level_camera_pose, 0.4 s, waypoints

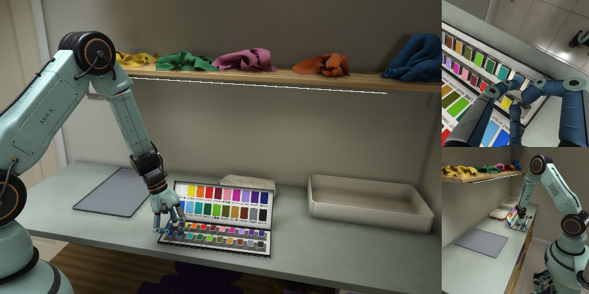R -120 625 871, 40 91 -12, -87 42 27, 10, tips 0 -1 146, 16 9 108, -17 9 109. Base. Camera 1476, 1 36 93, 100 -2 0
R470656468540591488413542527010t500500500i500500500m500500500 B500500500

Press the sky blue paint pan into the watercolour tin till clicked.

R468654468539591488413540527009t500501501i501500500
